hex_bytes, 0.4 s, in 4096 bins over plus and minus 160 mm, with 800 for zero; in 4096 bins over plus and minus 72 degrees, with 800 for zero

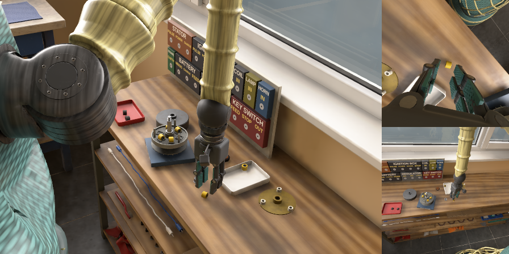R 72 844 1009, -1 100 -1, -84 0 55, 34. Base. Camera 898, 1 55 84, 100 -2 0

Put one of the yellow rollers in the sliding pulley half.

7C98209097FE8007E8D06800800800
